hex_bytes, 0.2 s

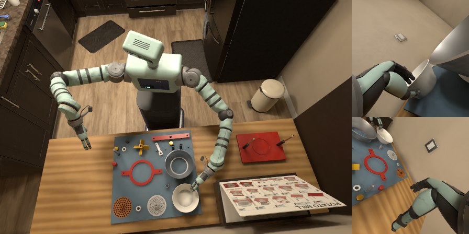R -471 921 311, -14 99 -1, 34 4 -94, 81, tips 13 -10 103, 18 89 104, 3 90 105. L 90 1142 93, -41 79 -46, 52 62 59, 21, tips 13 -23 104, 18 -56 105, 3 -56 105. Base. Camera 1207, -1 90 43, 100 1 0

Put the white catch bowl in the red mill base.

8008008008008008000008008008008008008008008008007FD8318E6800800800BDE800800800800800800800800800800800800
